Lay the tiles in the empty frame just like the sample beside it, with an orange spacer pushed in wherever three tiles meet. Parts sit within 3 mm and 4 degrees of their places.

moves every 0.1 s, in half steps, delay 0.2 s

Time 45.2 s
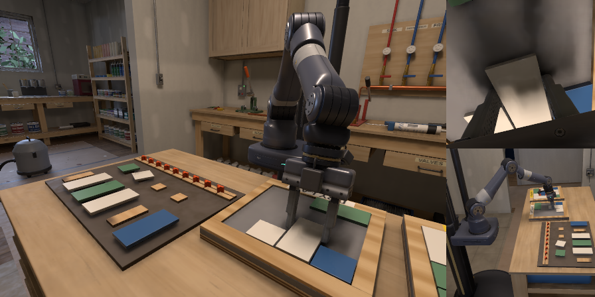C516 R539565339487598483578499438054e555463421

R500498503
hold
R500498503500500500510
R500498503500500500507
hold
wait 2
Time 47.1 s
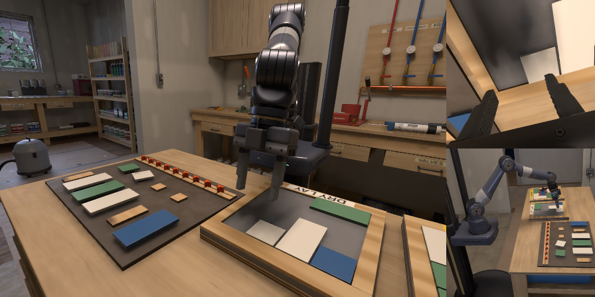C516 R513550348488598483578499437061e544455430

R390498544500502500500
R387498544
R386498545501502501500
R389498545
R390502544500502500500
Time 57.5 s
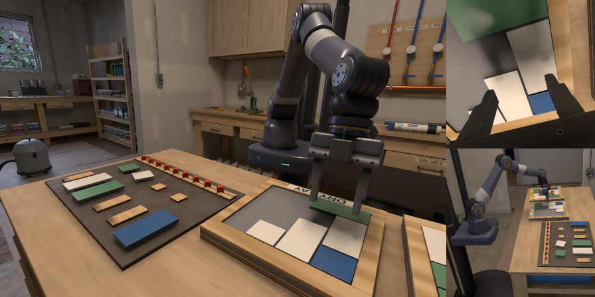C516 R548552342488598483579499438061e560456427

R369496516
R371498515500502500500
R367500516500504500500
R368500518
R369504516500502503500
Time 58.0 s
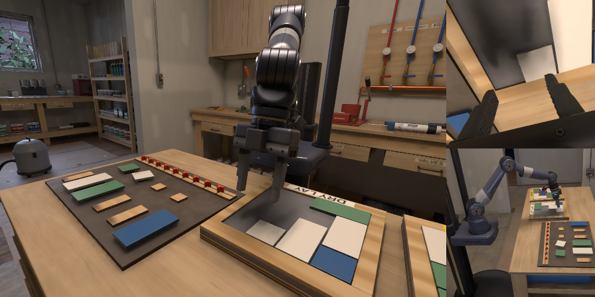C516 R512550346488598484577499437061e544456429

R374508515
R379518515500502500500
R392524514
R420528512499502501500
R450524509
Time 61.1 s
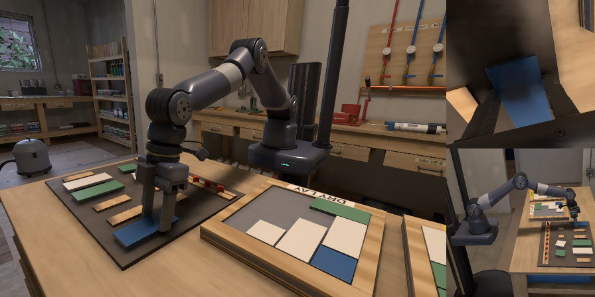C516 R466568348487598484576499435055e517479424

R500498503500500500490
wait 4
R501488501
R501476501
R507454502500498500500
R521434505500490500500
R556424510500468500500
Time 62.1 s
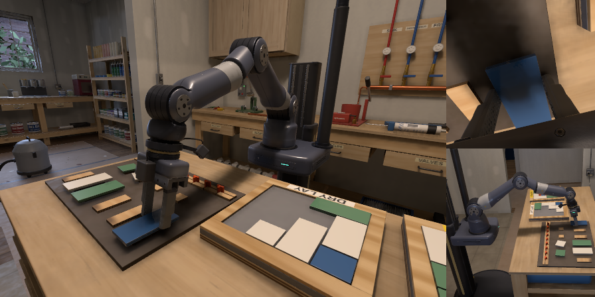C516 R466565348487598484576500435054e518478424

R592430515500446500500
R618452517500428500500
R628478522500420500500
R637492522501414499500
R637496522501414499500
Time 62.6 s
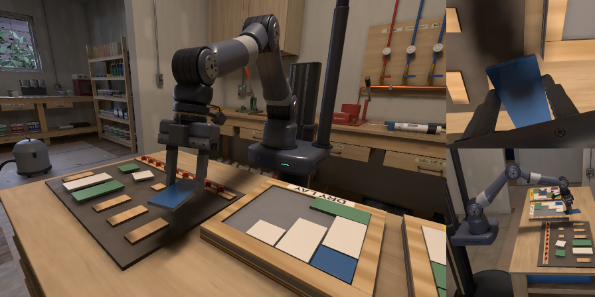C516 R484549351493598480594500467054e528461431

R637502522499416499500
R634508525499416499500
R624516523501420499500
R610524520501428499500
R582528516499448499500
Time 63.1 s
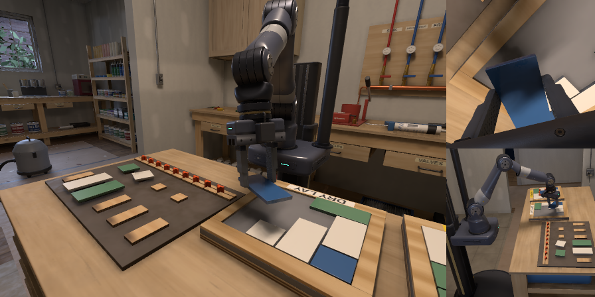C516 R522549356510598481589500546054e542450437

R549526511499470499500
R522514506500486500500
R506504503500496500500
hold
hold
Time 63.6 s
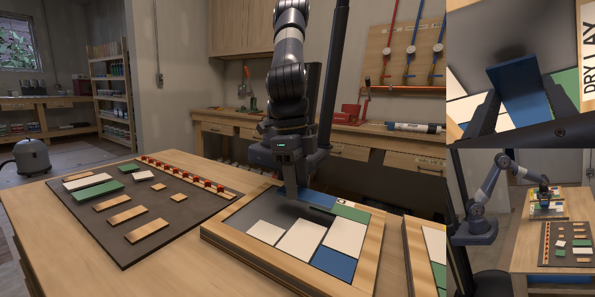C516 R541556360517598487562500579054e548450435

hold
R500498503
R500504503
R500514503
R499522501
R499526501
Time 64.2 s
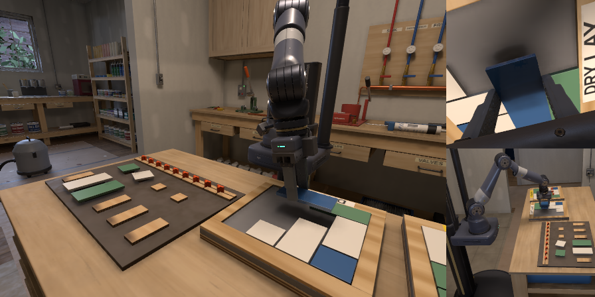C516 R541557360517598487562500579054e548450435

R500526503
R500522503
R500516503
R500514503
R500508503
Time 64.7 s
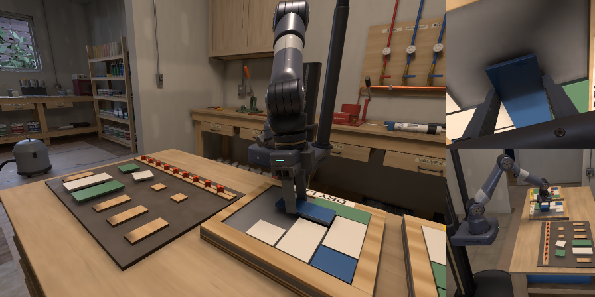C516 R541564360517598487562500579054e547453432

hold
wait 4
R497498503
hold
hold
hold
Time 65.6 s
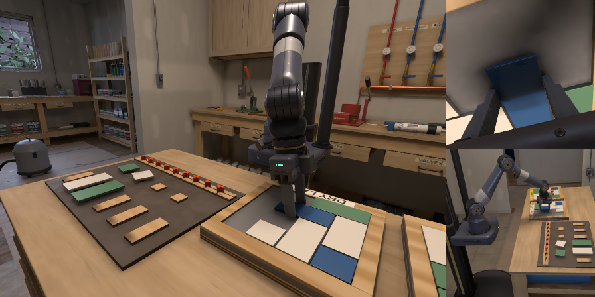C516 R541566360517598487562500579054e547454431

R500498503500500500510
R500498503500500500507
hold
hold
hold
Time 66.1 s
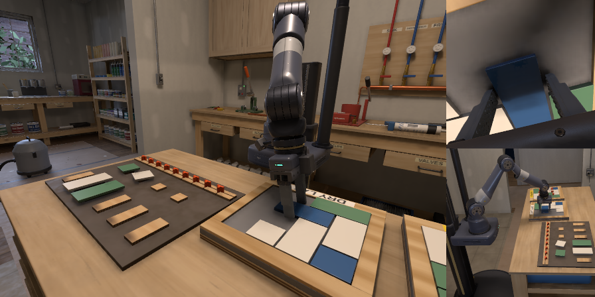C516 R541566360517598487562500579061e547454431

hold
R500488503
R498476504
R489456505
R472442508500502500500
R436440517500512500500
R402452527500522500500
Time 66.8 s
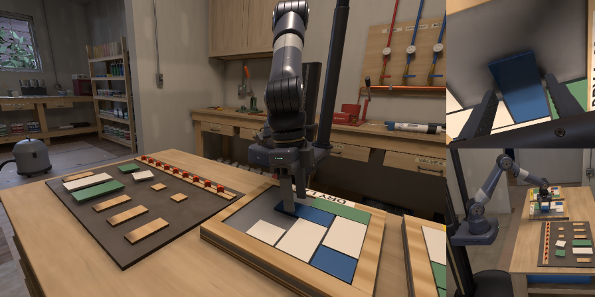C516 R540560360517598487562500579061e547452433

R380470531500536500500
R375488531500548500500
R373496532500556500500
R369498533500560500500
R372498534500558500500
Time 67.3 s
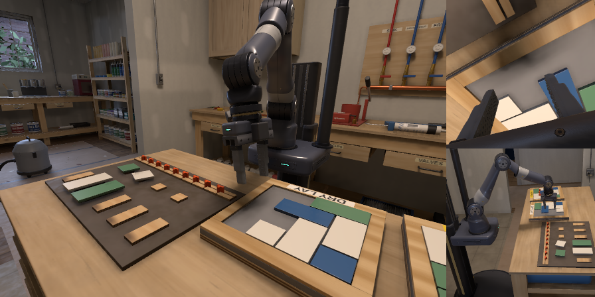C516 R514550366513598483580499559061e538448441

R372500534501558501500
R373500532500558503500
R373498532499558501500
R372498534500558500500
R373500535501558501500
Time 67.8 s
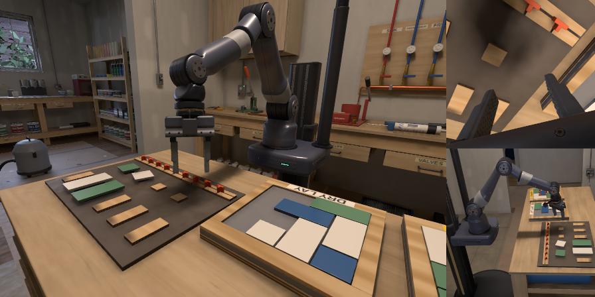C516 R477550375502598479600499507061e524452445

R373506535501558501500
R373512535499558501500
R385520532499550501500
R400524529501540501500
R426526521501524501500
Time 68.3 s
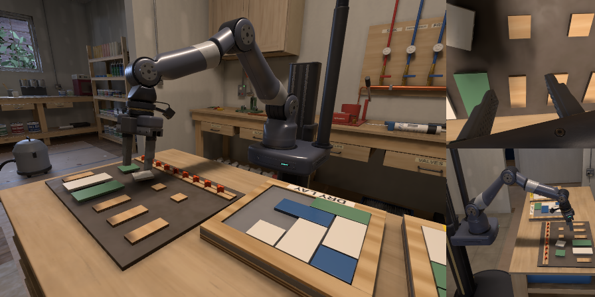C516 R441552384491598481588499452061e507463446

R452520513499512501500
R477510508
R494502503
hold
hold
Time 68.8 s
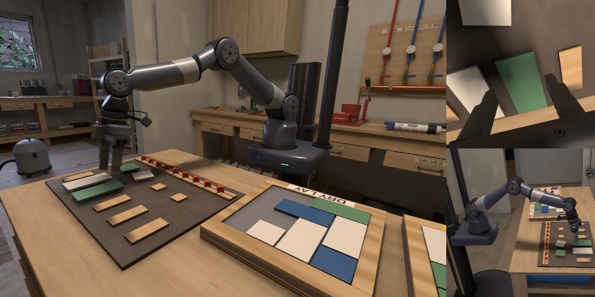C516 R423558389487598484576499435061e497476446

hold
hold
R503498500
R504498499
hold
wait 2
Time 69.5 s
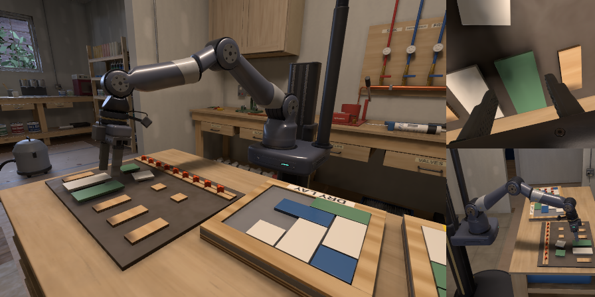C516 R424558389487598483576499435061e498475445

R496510496
R490520493
R492528491
R496530496
R497528497
R499524499
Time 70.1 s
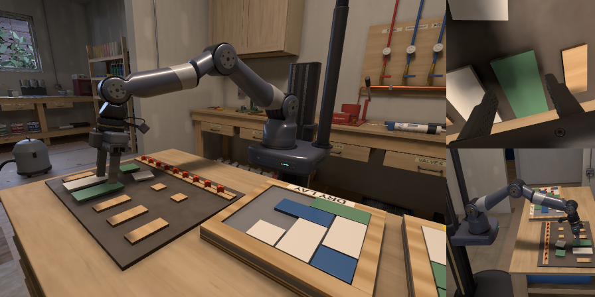C516 R422563387487598484576499435061e496480444

R499516499
R499508499
hold
hold
R501498501500500500460
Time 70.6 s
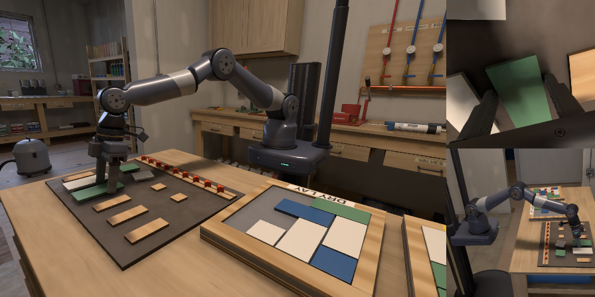C516 R421568386487598484576499435061e494483443

R501498501500500500460
R501498501500500500460
R501498501500500500490
R501498501500500500490
R501498501500500500490
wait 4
R501490501
R501478501
R507454499
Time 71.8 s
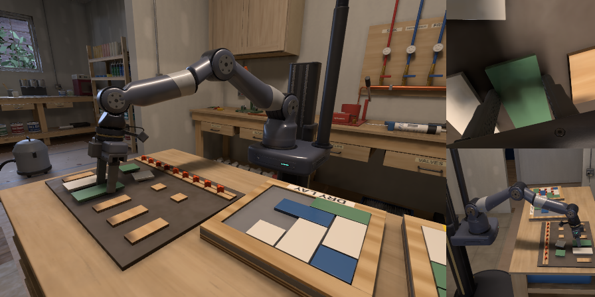C516 R421568386487598484576499435054e494484443

R521434496500496500500
R553424486500484500500
R585428477500470500500
R610452467500454500500
R625476464500442500500
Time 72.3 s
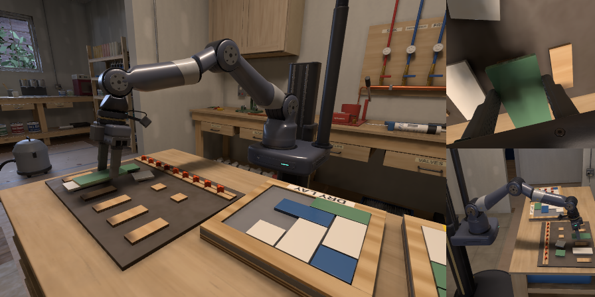C516 R427555384488598483579499439054e499475444

R630492462500436500500
R628494464500436500500
R628498464500434500500
R628498464499434499500
R630498465500434497500
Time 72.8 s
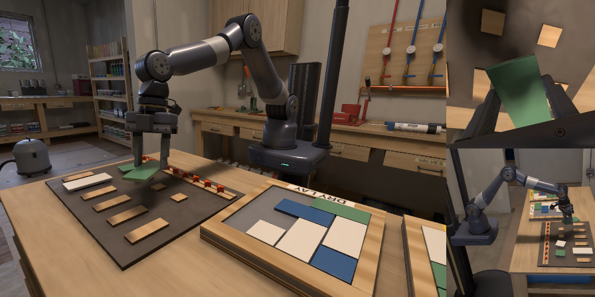C516 R460548374497598479599500488054e516458443

R630498465501434499500
R628504466500436500500
R628508466499436499500
R617518469499442499500
R604526473499450499500
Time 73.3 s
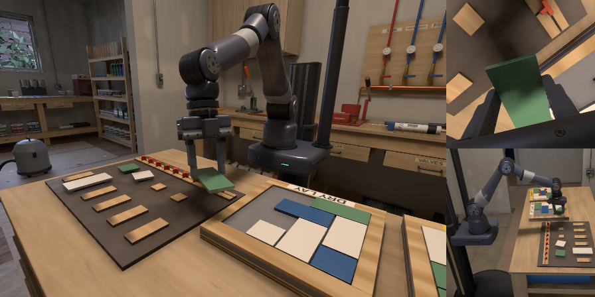C516 R495549364510598482587500549054e530453439

R575526481500468500500
R546520490500484500500
R523510498
hold
R499498501
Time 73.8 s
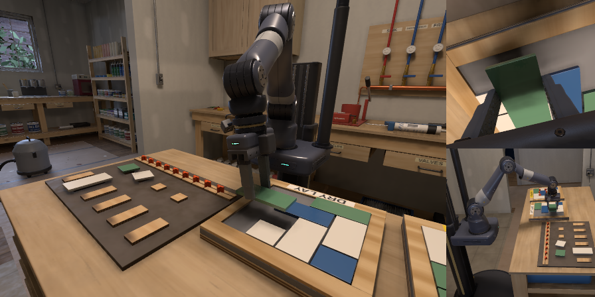C516 R520555357516598487562500578054e538455433

R499498501
hold
hold
R498496504
hold
R498498504
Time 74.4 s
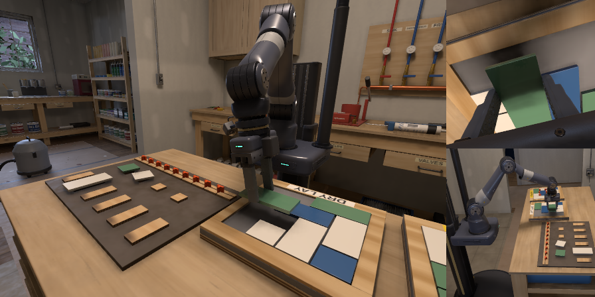C516 R521556357517598487562500578054e538455432

hold
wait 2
R500508503
R501520501
R500526500
R500526500
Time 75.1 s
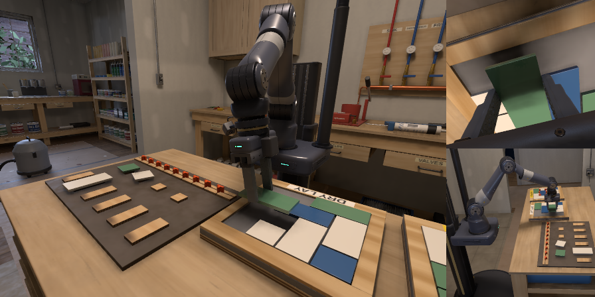C516 R520557357517598487562500578054e538455432

R500522503
R501520504
R500514503
R500508503
R498504504
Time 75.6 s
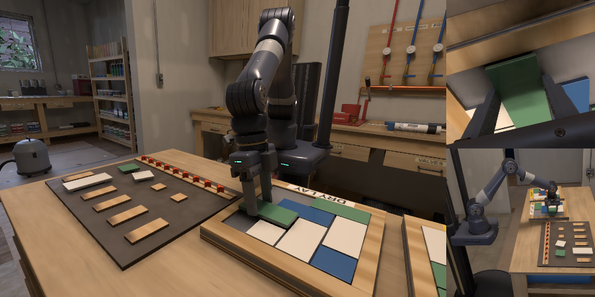C516 R520564357517598487562499578054e537458429

hold
hold
hold
R498498504500500500510
R498498504500500500507
hold
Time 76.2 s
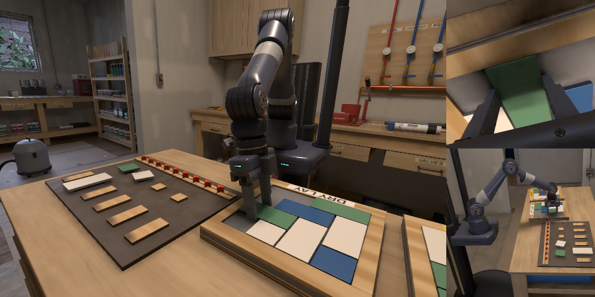C516 R520566357517598487562500578054e537459429

hold
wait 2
R501490501
R499476501
R491454508
R478438518500502500500
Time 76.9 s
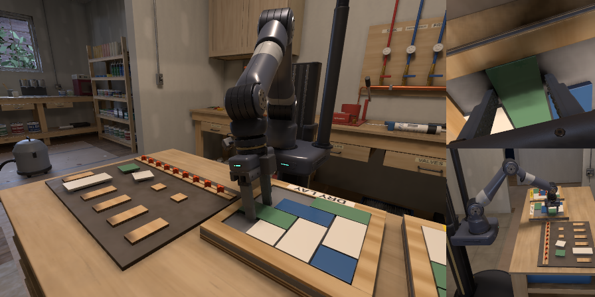C516 R520565357517598487562499578061e537459429

R448438538501512501500
R418448559501524501500
R401468570503540503500
R393484574504552504500
R392494575507558504500
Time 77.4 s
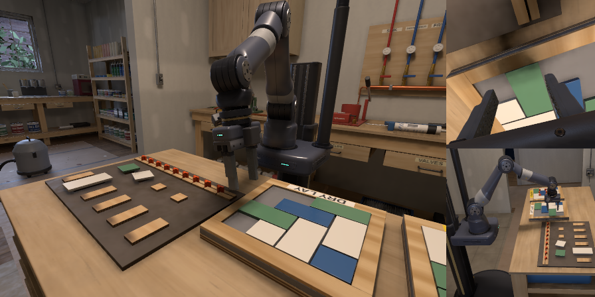C516 R509551365515598487569499572061e535452438

R391498576508562503500
R389500578508564503500
R389500578508562503500
R392500578507562502500
R392500578507564502500
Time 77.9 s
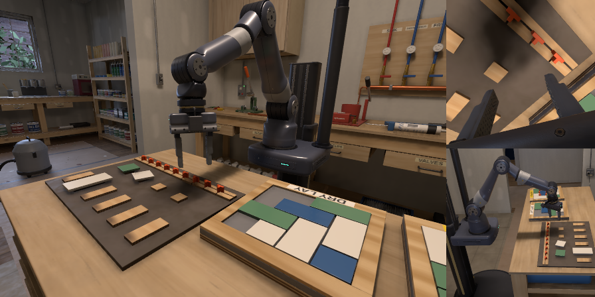C516 R479549385504599487597499524061e525449448

R393500579508564500500
R396500577508560500500
R395506575507562499500
R398512575507560496500
R402522574506554497500
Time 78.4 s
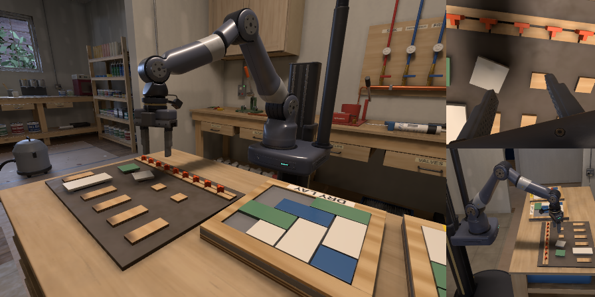C516 R449549407499600494594499465061e511454455

R416528563504542499500
R438528545503526500500
R463522527501512499500
R483512514
hold
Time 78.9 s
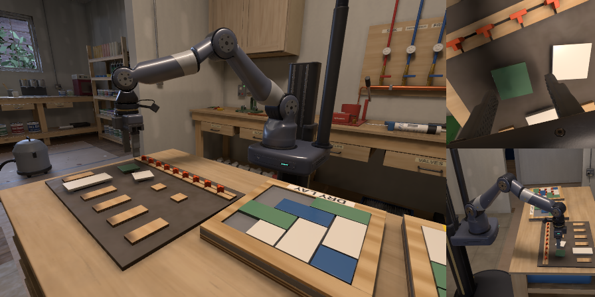C516 R424556424500600499569499428061e496467459

hold
hold
hold
hold
R503498500
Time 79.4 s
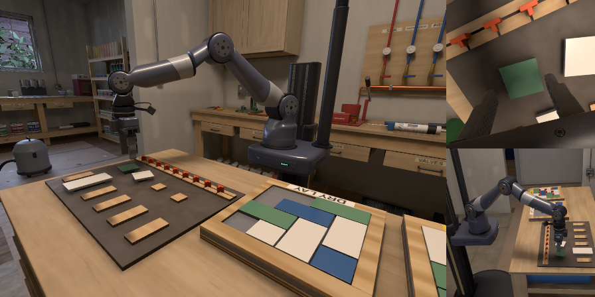C516 R422558426501600500568499427061e493469460

R504498499
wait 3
R499510499
R497522497
R497530497
R499530499
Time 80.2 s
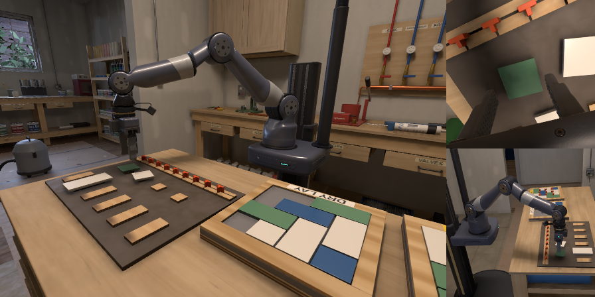C516 R422558425501600500568499427061e493470459

R501528501
R501524501
R501516501
R501508501
R501502501
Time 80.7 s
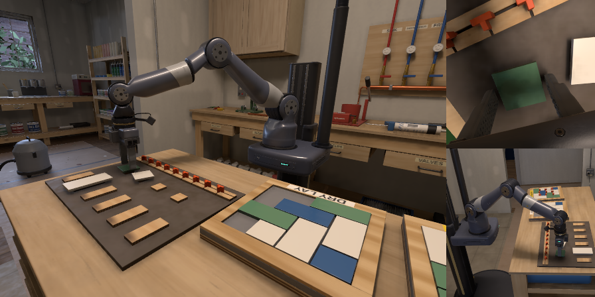C516 R421567425501600500568499427061e491474458

hold
R501498501499500501460
R501498501499500501460
R501498501500500500460
R501498501500500500490
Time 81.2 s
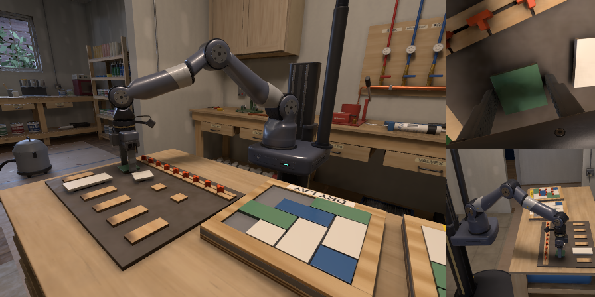C516 R421568425501600499568499427060e491474458

R501498501500500500490
R501498501500500500490
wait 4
R501490501
R503476500
R506454497
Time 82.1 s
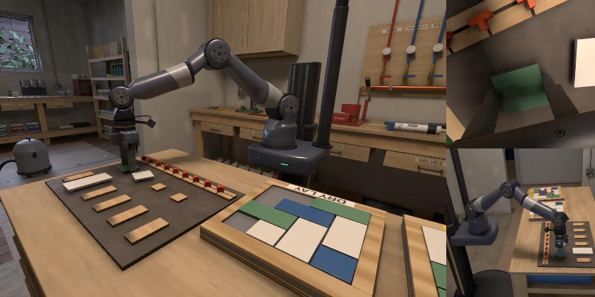C516 R421568425501600499568499427054e491474458

R516434491
R539422468
R564424445500498500500
R585444427500496500500
R595472420499496499500
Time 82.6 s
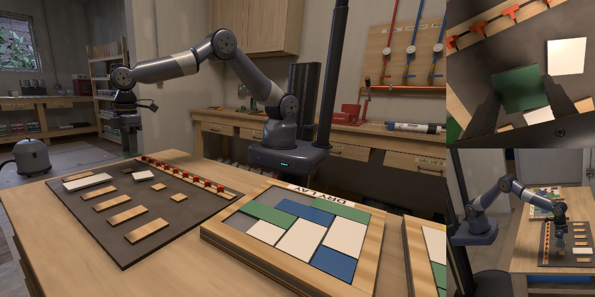C516 R427552420500600499568499427054e496467458

R600490416499496499500
R598496415499494499500
R600498413499494499500
R598498418499494499500
R601498415499494499500
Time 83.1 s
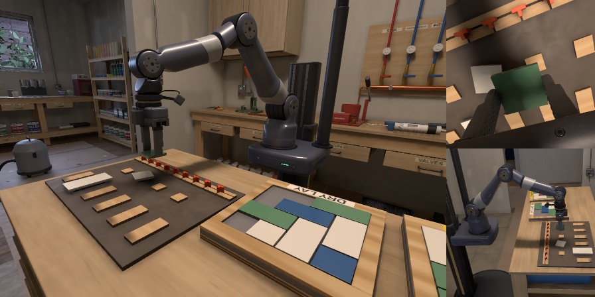C516 R453547397501600499571499430054e511457450

R598498415499494499500
R600498413499494499500
R597500416499494499500
R597504416499494499500
R600510416497494497500
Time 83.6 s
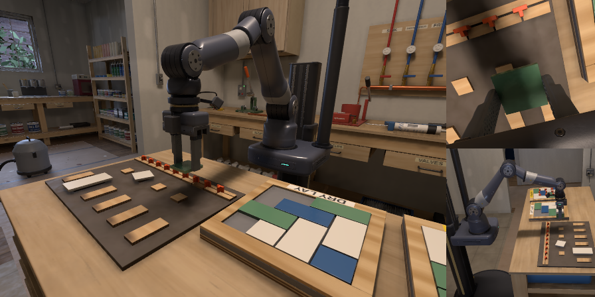C516 R481547372502600498575498434054e524456439

R591520425
R582526430499496499500
R559524449
R539520468
R516510488
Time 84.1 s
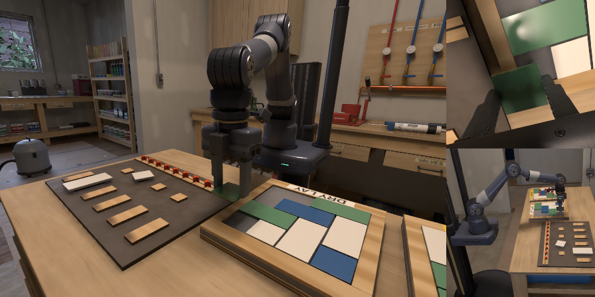C516 R506552351503600498578497438054e534463426

R504502499
hold
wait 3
R496498504
hold
R498498504
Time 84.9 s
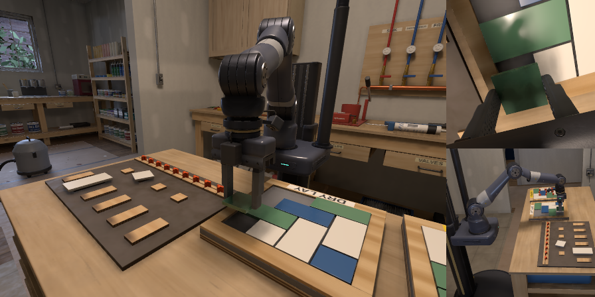C516 R509555348503600498578496438054e536466423

hold
hold
hold
R501510504
R503520503
R503526503
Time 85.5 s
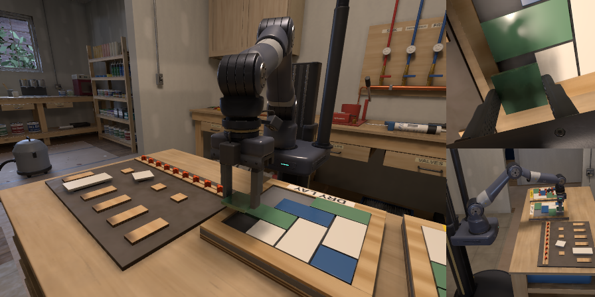C516 R509555348503600498578496438054e536466423

R501526504
R500522503
R500518503
R500516503
R500510503
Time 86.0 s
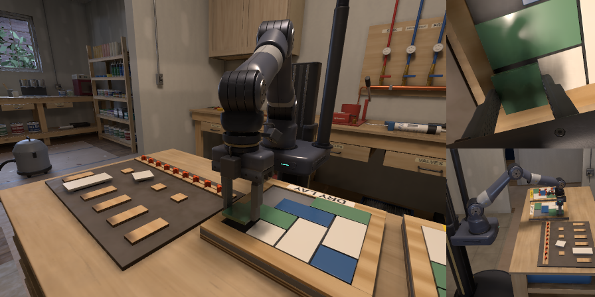C516 R509562348503600498578496438054e535468422

R499504501
R497500503
R497498503
hold
hold
